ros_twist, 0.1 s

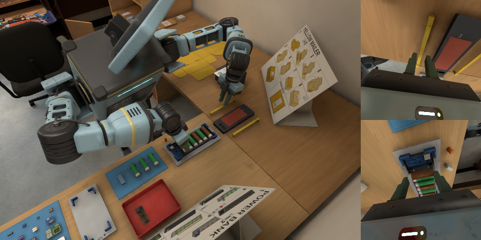R 450 20 62, 2 25 -97, -100 9 0, 64. L 395 324 53, -3 -25 -97, 100 -9 -1, 22. Base. Camera 852 -282 802, -51 39 -77, 64 77 -4

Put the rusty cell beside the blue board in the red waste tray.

right_twist: {linear: {x: 0.075, y: -0.155, z: 0.046}, angular: {x: 0.00, y: 0.00, z: 0.00}}
right_gripper: {position: 0.058}
left_twist: {linear: {x: 0.000, y: 0.000, z: 0.000}, angular: {x: 0.00, y: 0.00, z: 0.00}}
left_gripper: {position: 0.022}
cmd_vel: {linear: {x: 0.000, y: 0.000}, angular: {z: 0.00}}
